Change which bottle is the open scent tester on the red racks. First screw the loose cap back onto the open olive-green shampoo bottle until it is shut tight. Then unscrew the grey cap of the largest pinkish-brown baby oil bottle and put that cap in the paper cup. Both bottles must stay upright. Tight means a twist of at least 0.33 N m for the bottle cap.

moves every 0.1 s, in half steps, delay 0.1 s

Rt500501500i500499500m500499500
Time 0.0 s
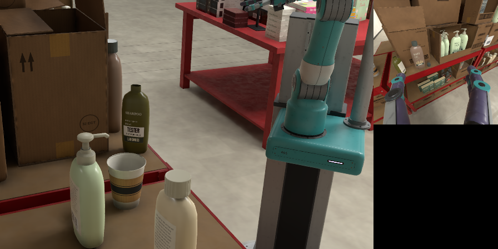C524 R553575660404529497497499600106t500437622i510562623m490562623e604560596

R487510498500496500500t500509500i500491500m500491500
R464528496500492500500t500512500i500488500m500488500
R442546493500486500500t500511499i500489499m500489499
R426558492500482500500t500508499i500490499m500490499
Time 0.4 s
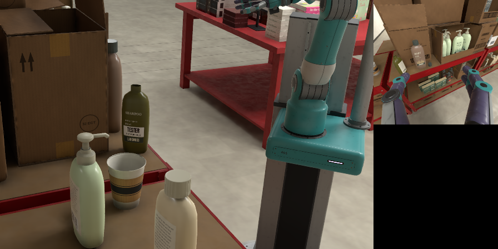C524 R548579659405529493493499600092t500446623i510552624m490552624e607560597

R416566493500480500500t500506500i500489500m500489500
R413568491500480500500t500506500i500488500m500488500
R412568488500480500500t500506500i500488500m500488500
R412570488501478498500t500507500i500495500m500495500
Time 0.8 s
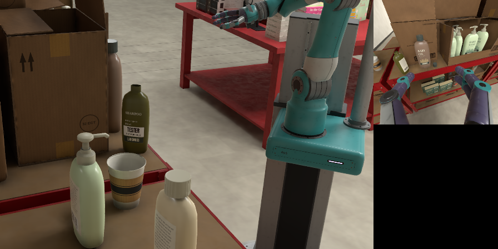C524 R530592657407529479478499598071t500454622i510539623m490539623e613556611

R414570489501478496500t500508500i500495500m500495500
R414570489503480492500t500509500i500496500m500496500
R413568486504480491500t500498500i500499500m500499500
R412568488505480489500t500504500i500493500m500493500
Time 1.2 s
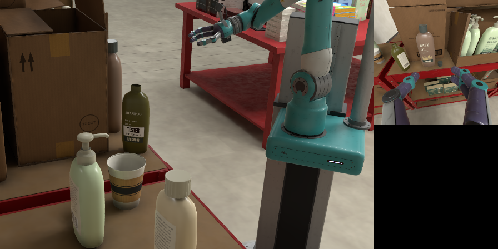C524 R512607655412533465463500593055t500463622i510533623m490533623e602554631

R414568489506480487500t500504500i500499500m500499500
R412568488509480487500t500504500
R411568489509482487500t500503500i500499500m500499500
R410566491509482487500i500501500m500501500
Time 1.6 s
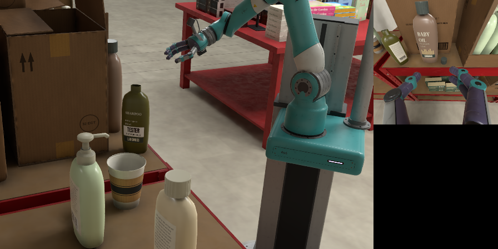C524 R494621652422543454450500586051t500466622i510531623m490531623e584559644

R412566492510482485500
R412566492512482486500
R410566491512484486500
R410568491510482488500
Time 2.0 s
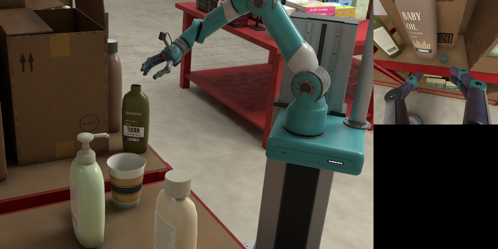C524 R476635650434554448438500579050t500467622i510531623m490531623e565570651

R413566491509482489500
R418562489510482492500
R434552488508484496500
R456538488504488498500
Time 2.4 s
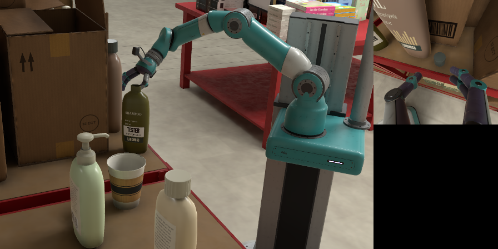C524 R459649647446563444428500569050t500467622i510532623m490532623e548589654

R476522489503492499500
R491510496
hold
hold
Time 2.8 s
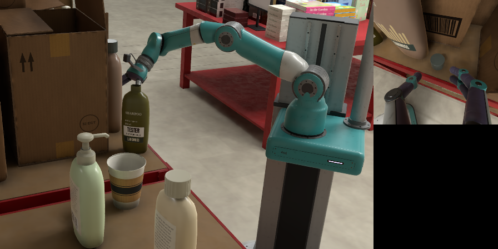C524 R454653646450564442424500566050t500467622i510532623m490532623e542600654

hold
hold
R487512487
R476528475500502500500
R468538465
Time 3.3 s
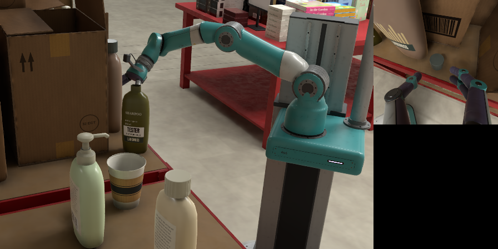C524 R454654645449564442425500566050t500467622i510532623m490532623e541601653

R468538465500504500500
R474532471
R478526479
R487514487
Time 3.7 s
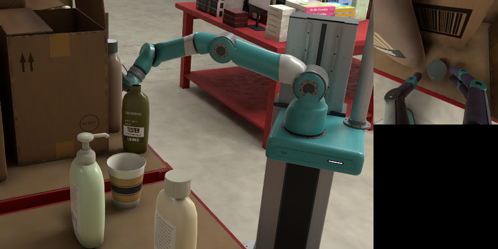C524 R447661638449564443426500567050t500467622i510532623m490532623e537610650

hold
hold
hold
hold
Rt500504500i500496500m500496500
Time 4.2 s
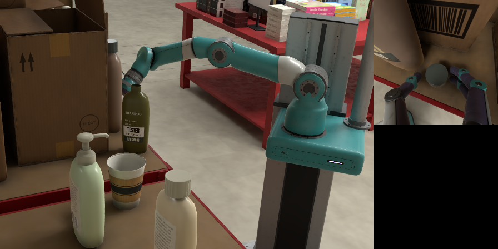C524 R446663637448564443426500567050t500467622i510532623m490532623e536612649

Rt500505500i500495500m500495500
Rt500505500i500495500m500495500
Rt500505500i500495500m500495500
Rt500505500i500495500m500495500
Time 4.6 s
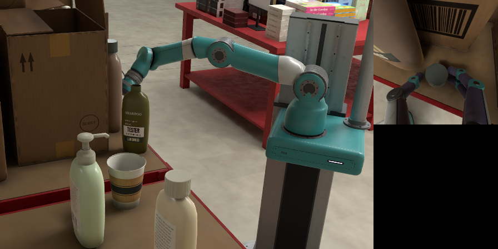C524 R446663637448564443426500567041t500472622i510527623m490527623e536612649

Rt500506500i500495500m500495500
Rt500506500i500495500m500495500
Rt500501500i500498500m500499500
Rt500510497i500493498m500493498
Rt500519493i500486496m500485496
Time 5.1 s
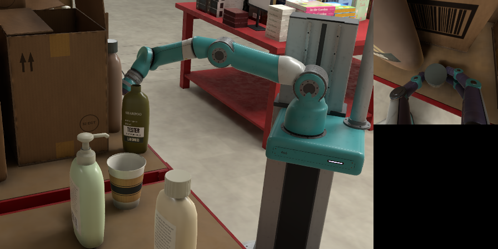C524 R446663637448564443426500567034t500476623i510523624m490524624e536612649

Rt500526488i500481493m500480493
Rt500525489
Ri500480494m500479493
Ri500480493
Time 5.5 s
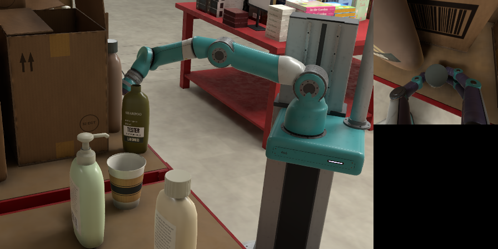C524 R446663637448564443426500567030t500478622i510522623m490523623e536612649

hold
R504498501
R525484502500494500500
R548466503501490498500
R572448492501486498500
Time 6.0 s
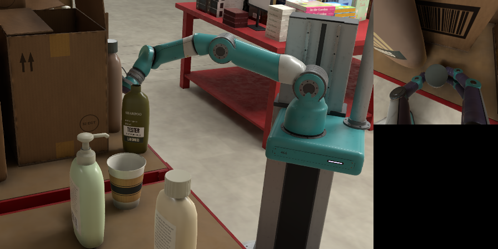C524 R449661637450564442424500566030t500478622i510522623m490523623e537609649

R582438477502486497500
R580430459505484496500
R570426445505484496500
R556424434503486495500
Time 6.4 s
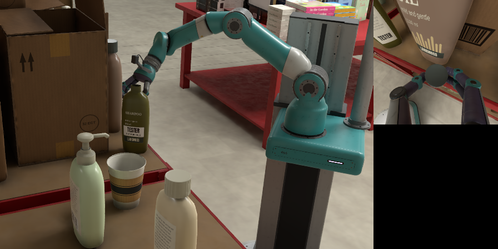C524 R465648631456566439419499558030t500478622i510522623m490523623e546588647

R544422426503486495500
R534420422503486495500
R528420421502486497500
R522420419504488498500
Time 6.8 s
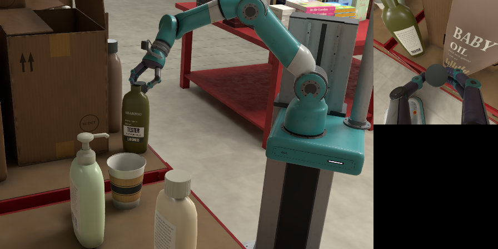C524 R474632616463568437414500551030t500478622i510522623m490523623e555575639

R521420418504488498500
R519422419501488498500
R516430424501488498500
R512450438501488498500
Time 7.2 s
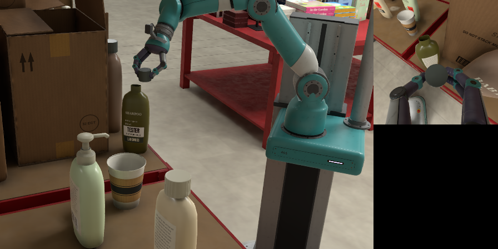C524 R478616599469570436410500543030t500478622i510522623m490523623e560569631

R505470456500490500500
R501488477
R500496493
hold
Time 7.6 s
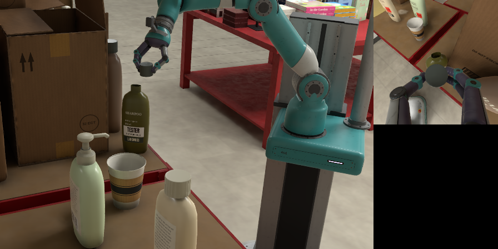C524 R479610591473571435408500539030t500478622i510522623m490523623e560569627

hold
R490500479
R483500457
R477502447
R478504450
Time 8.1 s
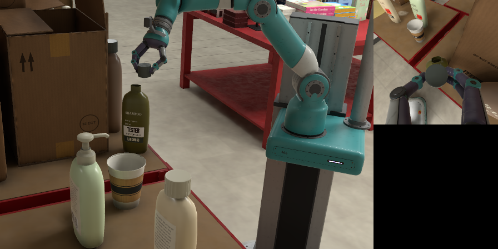C524 R477610587473571435408500538030t500478622i510522623m490523623e559570626

R480510458
R484514466
R492510480
hold
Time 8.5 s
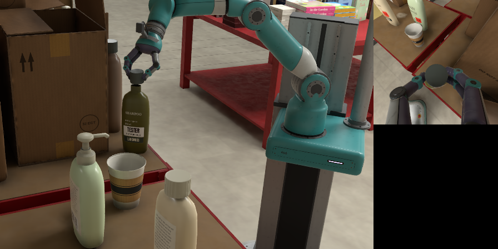C524 R473612578473571435408500538030t500478622i510522623m490523623e554575622

hold
hold
hold
R500504500
R500508500
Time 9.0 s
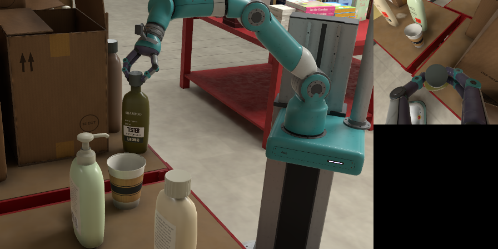C524 R473612577473571435408500538030t500478622i510522623m490523623e554575621

R500512500
R500512500
R500510500
R500510500
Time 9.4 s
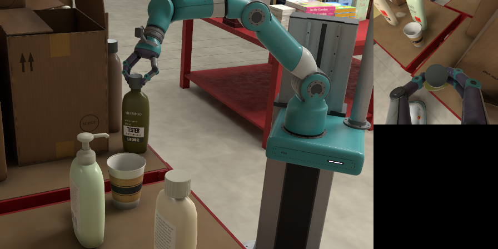C524 R473614577473571435408500538030t500478622i510522623m490523623e554575621

R500512500
R500512500
R500512500
R500512500
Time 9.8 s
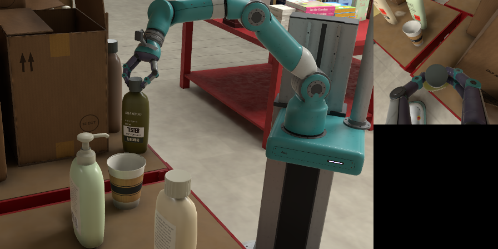C524 R473617577473570435408500538030t500478622i510522623m490523623e554575621

R498500499
hold
hold
hold
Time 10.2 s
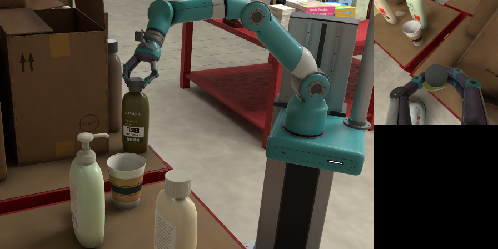C524 R473617577473570435408500538030t500478622i510522623m490523623e554575621

Rt500523491m500478492
hold
hold
R501504498501498498500
R501510498
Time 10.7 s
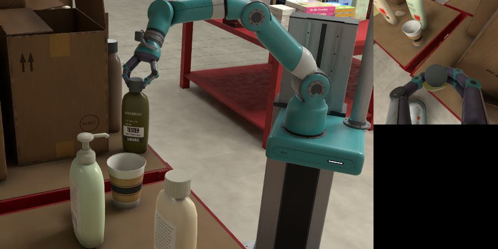C524 R473617577473570435408500538030t500478622i510521623m490523623e554575621

R498514499501500498500
R498516499
R499518497502512497500
R499520497502524497500
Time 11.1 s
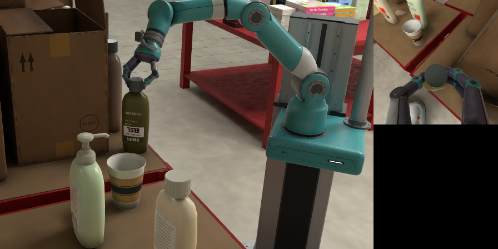C524 R473617577473571435408500538030t500478622i510521622m490523623e553575621

R501520496501538498500t500525489i500482494m500480493
R500520493501548498500
R500520493502556497500
R499520494502558494500
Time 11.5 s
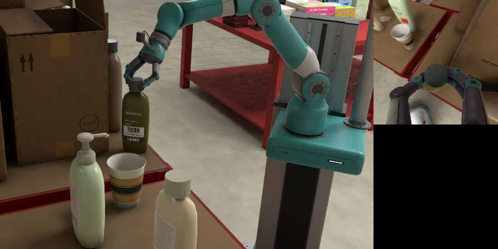C524 R473617577458570443420500559030t500478621i510521622m490523623e561569620

R499520494501558496500
R499520494502556497500
R500520493502556497500
R498522492501556496500
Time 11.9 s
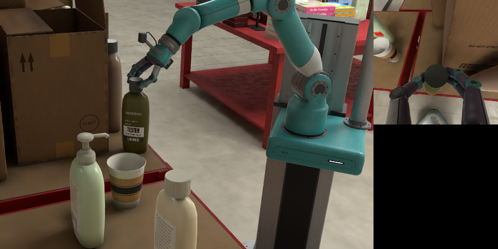C524 R473617577439571464449500586030t500478621i510522622m490523622e569564616

R498520492499556497500
R498520492501558498500
R497520493501558498500
R496520495501558498500
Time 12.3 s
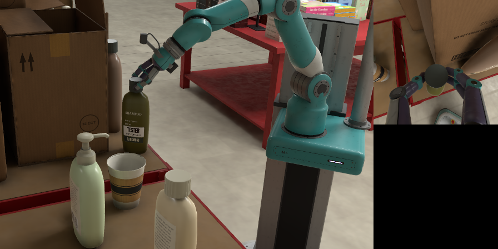C524 R473617577430571490486500599030t500479621i510522622m490523622e570565610

R496518495501558498500
R496516495501560498500
R494514494499560497500
R494512494499556497500
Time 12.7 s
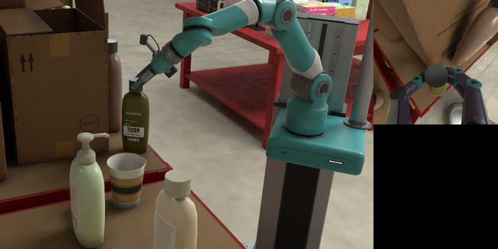C524 R473617577432571519526500596030t500479621i510522622m490523622e566570601

R496512495500548500500
R498512496500538500500
R498512496500524500500
hold
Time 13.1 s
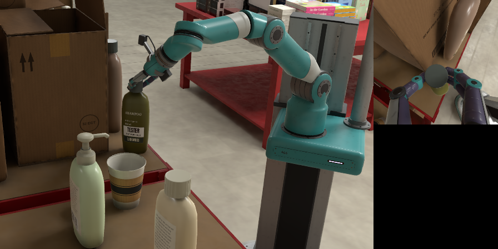C524 R473617576442571540557500582030t500479621i510522622m490523622e558582592

hold
R498512499
hold
hold
R498506499t500520493i500485496m500484496
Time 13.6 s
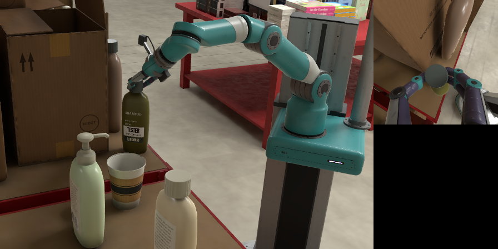C524 R473617577443571543560500580030t500479621i510522622m490523622e557584591

R501500498498500499500t500508498i500494499m500494499
Rt500499500i500501500m500501500
R500500500498496499500t500498500i500502500m500502500
R500500500498478499500t500497500i500503500m500503500
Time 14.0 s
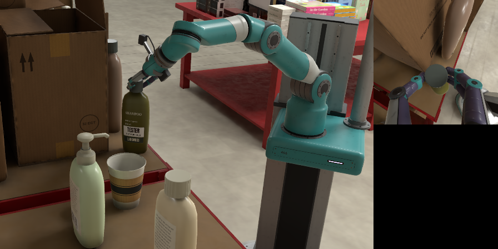C524 R473617576444571542560500580033t500477622i510523622m490525623e557584591

R503500499498454499500t500497500i500503500m500503500
R508498503499426497500t500493500i500505500m500505500
R508500505498408496500i500505500
R504500508498408496500
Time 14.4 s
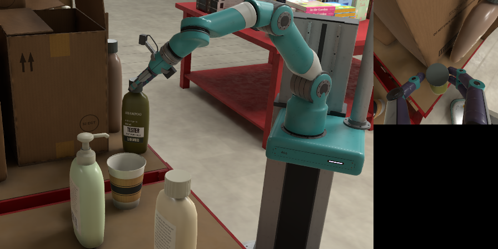C524 R473617576433572518525499597042t500472622i510528622m490529623e565572599

R502498508498416496500
R500498507499422497500i500501501
R497498508499426497500
R496498507499428497500
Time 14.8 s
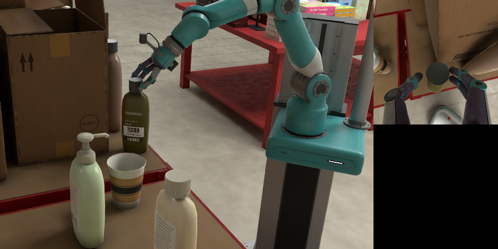C524 R474617577437574478466499594048t500469622i510531623m490531623e571564612

R494498506499422497500
R493498503499408497500
R493496503499402497500
R493496503498416499500t500500501
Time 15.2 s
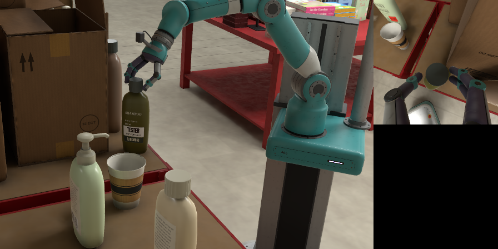C524 R474617578461576448420500560048t500469622i510531623m490531623e563568618

R496500502498440499500
R500500500500468500500
hold
hold
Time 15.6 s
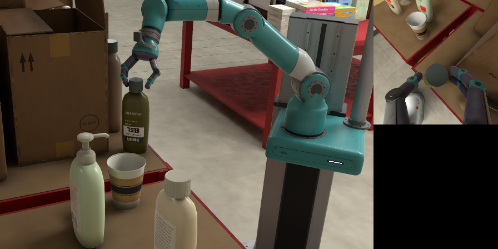C524 R473617578482576438404500528048t500469623i510531623m490531623e549580620

hold
hold
R499500502498496499500t500505500i500495500m500495501
R499500502498494499500
R499502502500496500500t500505500i500495500m500495500
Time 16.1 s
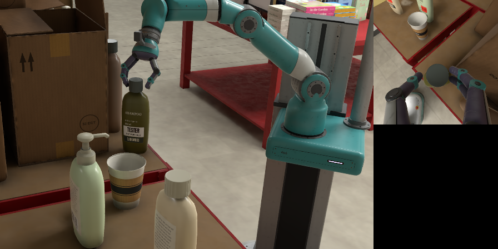C524 R474616578483576437404500527046t500470623i510530623m490530623e548581621

Rt500506500i500495500m500494500
Rt500506500i500494500m500494500
Rt500506500i500494500
Rt500505499i500496499m500496499
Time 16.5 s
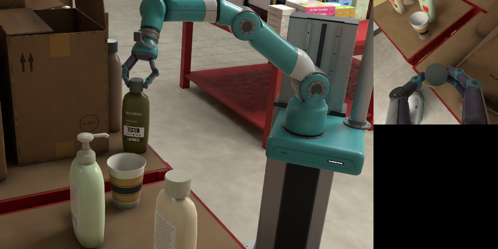C524 R473617578484576437403500525034t500476623i510524624m490524624e548582621

Rt500515495i500490497m500489497
Rt500523490i500483494m500482494
Rt500526488i500480493m500480493
R498506499i500479493m500479493
R498512499
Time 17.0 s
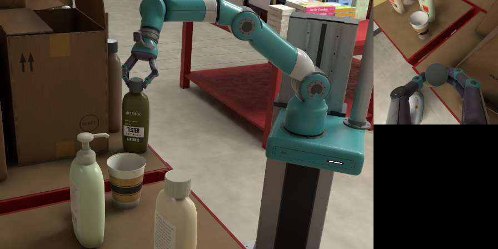C524 R473617578484576437403500525030t500479622i510523623m490523623e548582621

R499516497501510498500
R499518497502524497500
R501518496502538497500
R501518496501548498500
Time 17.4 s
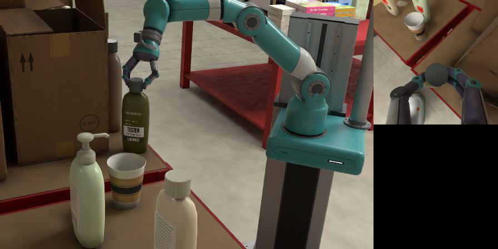C524 R473617578477576439407500536030t500479622i510523623m490523623e550578620

R502518494501552498500
R502518494501554498500
R500518493501554496500
R500518493501554496500
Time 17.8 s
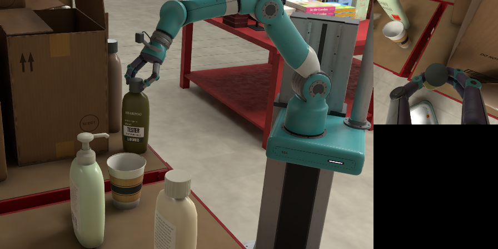C524 R474617578456575451426500567030t500479621i510523623m490523623e561569618

R500520493502554497500
R500520493502554497500
R498518492501554498500
R498518492499552497500
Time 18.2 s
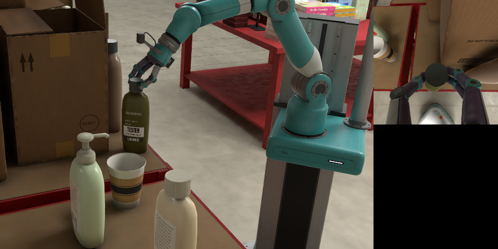C524 R474618577441576471456500590030t500479621i510523623m490523623e568565615

R498518492499552497500
R497518493501554496500
R496518492502556497500
R496518492501556498500
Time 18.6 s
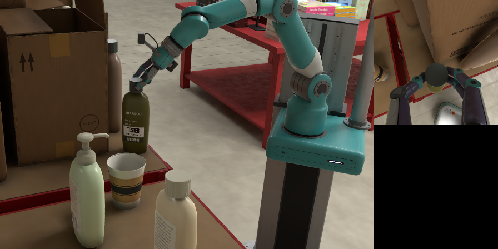C524 R474618577435576494491500600030t500479621i510523623m490523623e569566610

R496516492500554500500
R494514494500554500500
R494512494501554498500
R494512494501554498500
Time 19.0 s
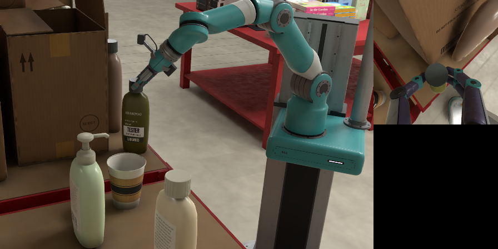C524 R473618576437576519529500596030t500479621i510522623m490523623e565571602

R495510497501546498500
R495510497500534500500
R497510498500520500500
hold
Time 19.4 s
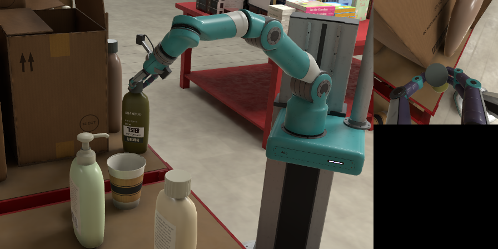C524 R473618576445576536555500584030t500479621i510523623m490523623e558581594

hold
hold
R498504499t500513496i500489497m500489497
R500500500498500499500t500501500i500499500m500499500
Rt500499500i500501500m500501500
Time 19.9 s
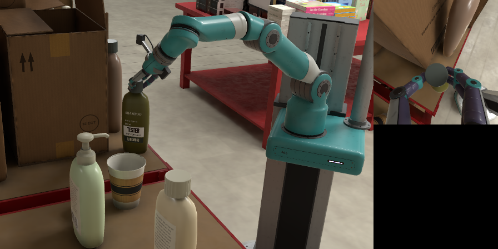C524 R473617576446576537556500583031t500478622i510523623m490523623e557583593

R500500500500496500500t500498500i500502500m500502500
R500500500498478496500t500497500i500503500m500503500
R501498503496456492500t500493500i500507500m500507500
R503496507494430487500t500493500
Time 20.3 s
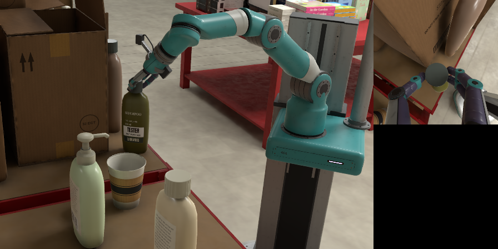C524 R473617576444577530547500588037t500475622i510526623m490526623e559580595

R503496507495410482500i500504500m500504500
R502496508498402482500m500501500
R499496509499400483500
R497496505502398482500
